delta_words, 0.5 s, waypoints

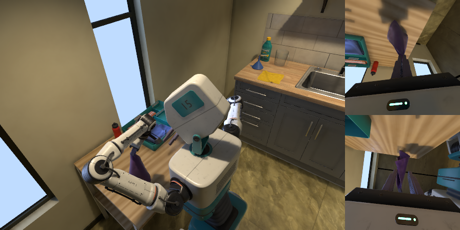R -99 957 946, -62 34 -71, 75 0 -66, 39. L -264 819 740, -43 89 13, -30 -1 -95, 3. Base. Camera 1132, -4 62 79, 100 7 0

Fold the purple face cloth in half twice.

R left 12 down 13 near 10 tipaway 0 L left 3 up 8 away 1 cw 18 tipright 1 close 3 B500500500
